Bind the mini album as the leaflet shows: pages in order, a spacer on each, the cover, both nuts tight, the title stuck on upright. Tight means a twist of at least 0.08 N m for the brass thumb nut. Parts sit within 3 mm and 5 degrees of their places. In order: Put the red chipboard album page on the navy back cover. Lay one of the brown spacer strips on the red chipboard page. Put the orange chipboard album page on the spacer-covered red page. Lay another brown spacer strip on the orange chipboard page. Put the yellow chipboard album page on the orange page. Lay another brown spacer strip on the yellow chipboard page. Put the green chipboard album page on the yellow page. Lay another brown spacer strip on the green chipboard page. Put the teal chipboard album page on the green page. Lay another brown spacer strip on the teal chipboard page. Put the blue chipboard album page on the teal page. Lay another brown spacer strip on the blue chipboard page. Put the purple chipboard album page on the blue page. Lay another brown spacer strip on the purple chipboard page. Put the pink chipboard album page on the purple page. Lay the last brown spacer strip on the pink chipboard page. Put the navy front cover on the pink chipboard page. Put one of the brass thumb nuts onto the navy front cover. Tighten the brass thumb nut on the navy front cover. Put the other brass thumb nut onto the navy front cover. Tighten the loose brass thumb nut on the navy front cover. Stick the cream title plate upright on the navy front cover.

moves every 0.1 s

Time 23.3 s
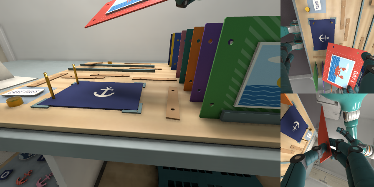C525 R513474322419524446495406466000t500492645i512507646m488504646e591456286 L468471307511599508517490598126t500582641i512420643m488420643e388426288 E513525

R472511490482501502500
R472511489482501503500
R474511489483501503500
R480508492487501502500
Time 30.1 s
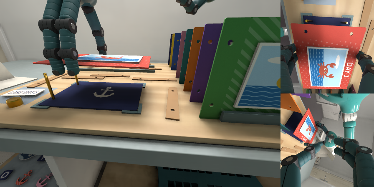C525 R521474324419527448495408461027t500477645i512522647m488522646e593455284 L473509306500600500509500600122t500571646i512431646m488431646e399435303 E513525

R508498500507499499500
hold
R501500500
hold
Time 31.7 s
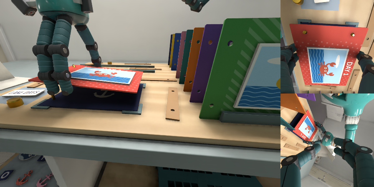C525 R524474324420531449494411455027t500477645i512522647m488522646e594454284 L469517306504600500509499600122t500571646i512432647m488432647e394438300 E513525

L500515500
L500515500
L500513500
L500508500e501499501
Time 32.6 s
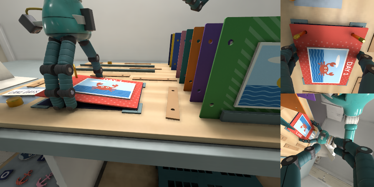C525 R524473324420531449494411455027t500477645i512522647m488522646e594454284 L469522306504600500509499600123t500572645i512432647m488432647e395440302 E513525

Lt500501500i500499500m500499500
Lt500502500i500498500m500498500
Lt500503500i500497500m500497500
Lt500504500i500496500m500496500
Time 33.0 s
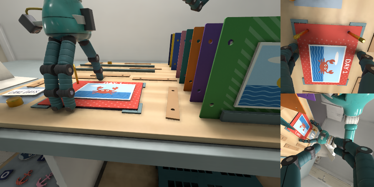C525 R524473324420531449494411455027t500477645i512522647m488522646e594454284 L469522306504600500509499600126t500575645i512428646m488428646e395440302 E513525

Lt500507497i500492497m500492497
hold
Lt500503498
hold
hold
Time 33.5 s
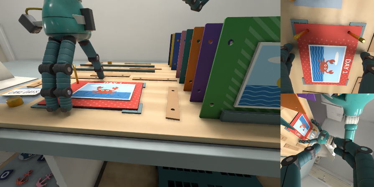C525 R524473324420531449494411455027t500477645i512522647m488522646e594454284 L469522306504600500509499600126t500581642i512421644m488421644e395440302 E513525

hold
L500499500
L500494500
L500486500
L500472500
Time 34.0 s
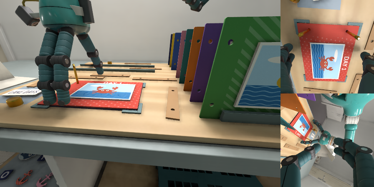C525 R524473324420531449494411455027t500477645i512522647m488522646e594454284 L469518306504600500509499600126t500581642i512421643m488421644e395439301 E513525

L500461500
L500464500
L500474500
L500486500
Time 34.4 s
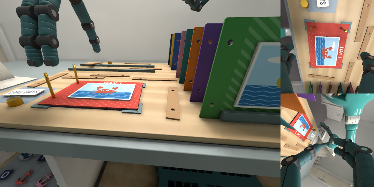C525 R524473324420531449494411455027t500477645i512522647m488522646e594454284 L469504306504600501509499600126t500581642i512421643m488421644e393435298 E513525

hold
hold
hold
Le501496499
Le502490497
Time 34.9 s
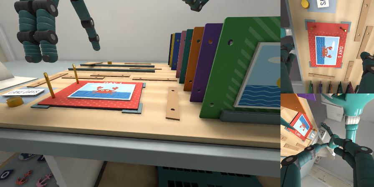C525 R524473324420531449494411455027t500477645i512522647m488522646e594454284 L469504306503600500509499600126t500581642i512421643m488421644e393434297 E513525

L501500500e503486496
Le505486496
Le503486495
hold
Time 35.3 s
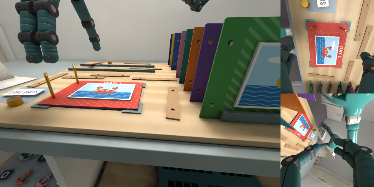C525 R524473324420531449494411455027t500477645i512522647m488522646e594454284 L469504306503600501509499600126t500581642i512421643m488421644e394428295 E513525

hold
hold
R505500498504500499500 L496500508t500493503i500502501m500503501
R512500495509500499500 L492500518t500485503i500510503m500511503
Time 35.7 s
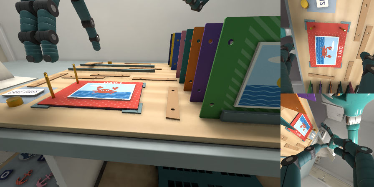C525 R524473324420532449494412453027t500477645i512522647m488522646e595453283 L468504307503600501509499600126t500579643i512421644m488421644e394427295 E513525

R520500491513500498500 L486500530499500501500i500510503e494502497
R526500488516499498500 L482500539t500494501i500509502m500509502
R529500487518499498500 L480499544500500502500i500513501m500513501
R528500487519499497500 L480500543t500496500i500513500m500513500
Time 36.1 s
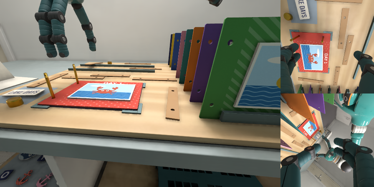C525 R535474319421545458492425434027t500477645i512522647m488522646e607449274 L461504323502600499509501600116t500568646i512434647m488435647e392430295 E513525

R528500488519499497500 L484500534t500492500i500512500m500512500
R528500487518499497500 L489500522501500501500t500492500i500512500m500511500
R528501487518499497500 L495500511t500492500i500512500m500512500
R528500487519498498500 Lt500493500i500512500m500512500
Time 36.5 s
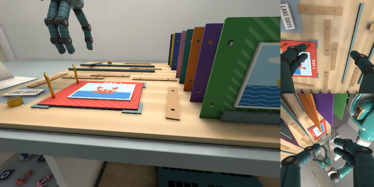C525 R547474314424559472490447416027t500477645i512522647m488522646e618446261 L456504333501600500509500600091t500558646i512450647m488451647e392431296 E513525

R528500487518498498500e520491466 L500500500t500492500i500512500m500512500
R528501486518499497500e519492464 Lt500491499i500512500m500512500
R528502486518499497500 Lt500491500i500512500m500512500
R529505486518499498500 Lt500490500i500512500m500512500
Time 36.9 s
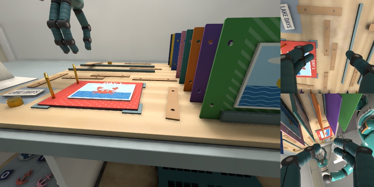C525 R559475308427568488490473404027t500477645i512522647m488522646e627443246 L456504334501600500509500600066t500548646i512465647m488465647e392431295 E513525

R531514486517499498500 Lt500490500i500512500m500512500
R531524486516499498500 Lt500491500i500512500m500512500
R526524488513499498500 Lt500488500i500511500m500511500
R519519491509500499500 Lt500488500i500505500m500506500
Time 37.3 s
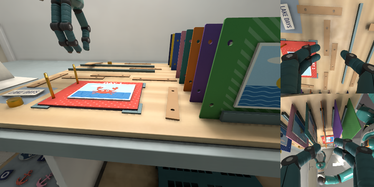C525 R572483303429571504490496401027t500477645i512522647m488522646e632445229 L456504333501600500509500600040t500536646i512479647m488479647e392431296 E513525

R510511495504500499500 Lt500488500i500504500m500504500
Lt500487500
Lt500498499i500503499m500503499
Lt500496498i500505498m500505498
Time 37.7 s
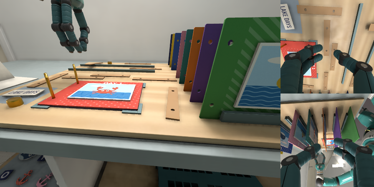C525 R574486302430571507490500400027t500477645i512522647m488522646e633445226 L456504333501600500509500600022t500522646i512482647m488483647e392431295 E513525

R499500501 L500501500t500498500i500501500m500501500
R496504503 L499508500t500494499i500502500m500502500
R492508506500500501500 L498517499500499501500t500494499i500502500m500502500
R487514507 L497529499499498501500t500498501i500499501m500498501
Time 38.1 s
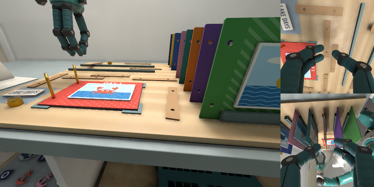C525 R572488303430571507490500400027t500477645i512522647m488522646e633446227 L456508333500600500509500600015t500518644i512485646m488486646e392432296 E513525

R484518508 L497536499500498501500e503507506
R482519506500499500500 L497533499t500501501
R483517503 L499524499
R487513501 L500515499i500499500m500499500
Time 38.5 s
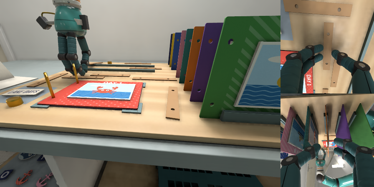C525 R565495305429571506491500400027t500477645i512522647m488522646e632448233 L455521333499600500507500600017t500518646i512484647m488483647e394435299 E513525

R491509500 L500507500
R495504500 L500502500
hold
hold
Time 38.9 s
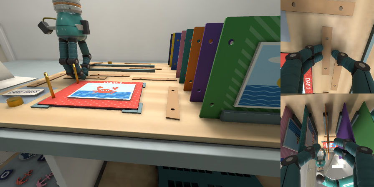C525 R563498306429571506491500400027t500477645i512522647m488522646e632449234 L455522333499600500507500600018t500518645i512483647m488483647e394436299 E513525

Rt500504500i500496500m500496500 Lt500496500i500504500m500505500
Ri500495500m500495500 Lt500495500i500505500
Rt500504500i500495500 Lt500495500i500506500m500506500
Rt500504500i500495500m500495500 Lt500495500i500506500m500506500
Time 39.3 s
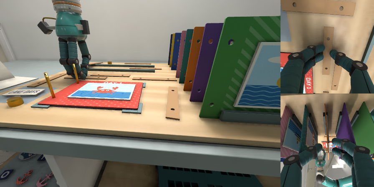C525 R563497306429571506491500400019t500481645i512517647m488517646e632449234 L455522333499600500507500600010t500513646i512487647m488485647e394436299 E513525

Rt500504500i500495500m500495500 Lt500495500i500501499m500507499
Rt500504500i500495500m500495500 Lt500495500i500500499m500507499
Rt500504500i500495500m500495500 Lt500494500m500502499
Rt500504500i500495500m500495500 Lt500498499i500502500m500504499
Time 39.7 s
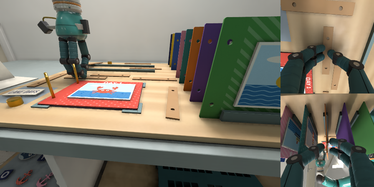C525 R563497306429571506491500400008t500486645i512511647m488511647e632449234 L455522333499600500507500600003t500508646i512488646m488488647e394436299 E513525

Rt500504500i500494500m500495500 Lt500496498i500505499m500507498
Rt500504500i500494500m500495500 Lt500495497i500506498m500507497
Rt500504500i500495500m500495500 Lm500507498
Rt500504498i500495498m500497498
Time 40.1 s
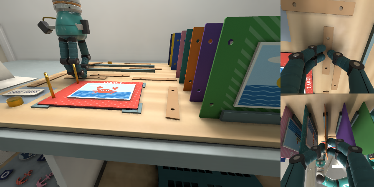C525 R563497306429571506491500400000t500489646i512508648m488506647e632449234 L455522333499600500507500600003t500509645i512489647m488489647e394436299 E513525

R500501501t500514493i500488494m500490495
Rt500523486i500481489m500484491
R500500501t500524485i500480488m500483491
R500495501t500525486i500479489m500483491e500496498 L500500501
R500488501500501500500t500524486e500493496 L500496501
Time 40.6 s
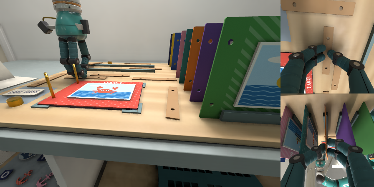C525 R563497306429571506491500400000t500491644i512506646m488504645e632448234 L455522333499600500507500600003t500509645i512489647m488489647e394436299 E513525

R501477500e499492497 L500484501
R501466500e499491496 L500470500
R501457500e498490498 L500461499500501500500
R500454500e498489498 L500460498499504500500
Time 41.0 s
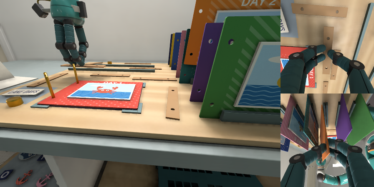C525 R563483306430571507490500400000t500492644i512505646m488504645e631444233 L455511333499600500508500600003t500509645i512489647m488489647e392433296 E513525

R500452501 L500473496499509500500
R500454501500500500500 L499488494500514500500
R499464500 L499497493500518500500
R499475500 L500499492500519500500
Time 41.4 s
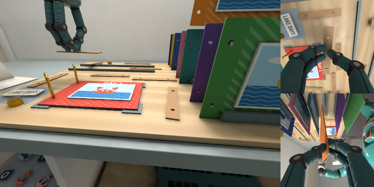C525 R563464306430571507490500400000t500492644i512505646m488504645e630440234 L455503330499600500527500596003t500509645i512489647m488489647e390431294 E513525

R500488500 L500500491500518500500
L499500491500518500500
R500500500 L499500492500519500500
L500500492499519500500
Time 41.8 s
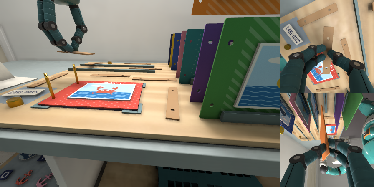C525 R563461305429571507490500400000t500492644i512505646m488504645e630440235 L454503327499600500553500585003t500509645i512489647m488489647e388432293 E513525

L500500491499519500500e497497496
L499500491500519500500
L499499492500519499500
L499499492500518499500
